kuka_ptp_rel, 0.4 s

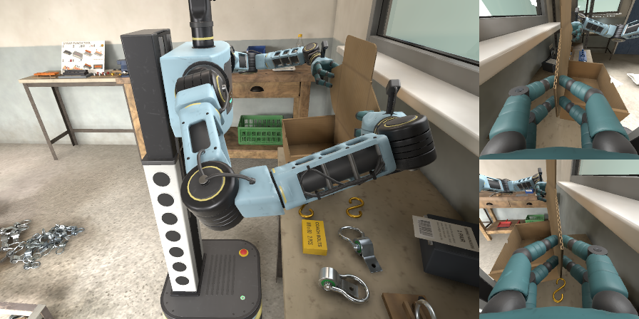R joints 14 66 1 99 139 -76 21, 462 -263 1085, 20 95 -24, 98 -20 4, 0, tips 18 -7 131, 19 7 130, -19 7 131, -19 -7 130. L joints 47 68 -42 109 141 -54 23, 471 131 1086, 15 -96 -25, -99 -14 -5, 0, tips 19 5 131, 19 -8 130, -19 -8 131, -19 6 130. Torso joints 663. Base. Camera 186 -855 1327, -4 87 -49, 100 3 -4

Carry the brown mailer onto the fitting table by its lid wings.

R: PTP_REL {A1 4.04, A2 -5.39, A3 -9.60, A4 2.35, A5 -6.96, A6 7.59, A7 0.44}
L: PTP_REL {A1 -1.71, A2 -3.30, A3 0.54, A4 -13.77, A5 1.21, A6 -10.54, A7 -9.05}
